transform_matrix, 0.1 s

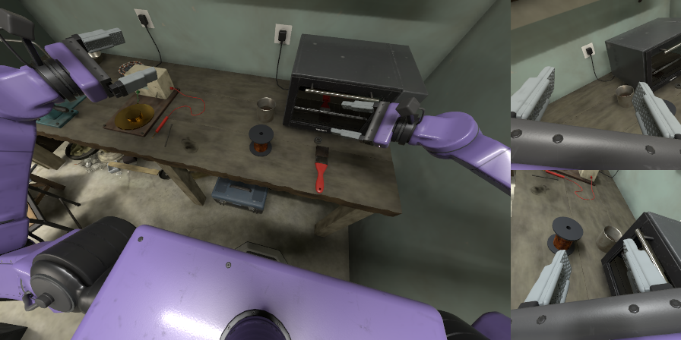R 520 -126 1006, 40 85 -33, 80 -15 59, 64. L 438 370 1145, 89 -45 -7, -43 -79 -43, 94. Camera 115 16 1338, 49 12 -86, 25 -97 0
right matrix: -0.452 0.797 0.402 0.520 0.502 -0.145 0.853 -0.126 0.738 0.587 -0.334 1.006; gripper: 0.064
left matrix: -0.137 -0.431 0.892 0.438 -0.415 -0.793 -0.447 0.370 0.899 -0.431 -0.070 1.145; gripper: 0.094

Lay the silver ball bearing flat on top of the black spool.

right matrix: -0.568 0.746 0.349 0.539 0.566 0.046 0.823 -0.126 0.598 0.665 -0.448 0.987
left matrix: -0.138 -0.431 0.892 0.438 -0.415 -0.792 -0.447 0.370 0.900 -0.431 -0.070 1.145
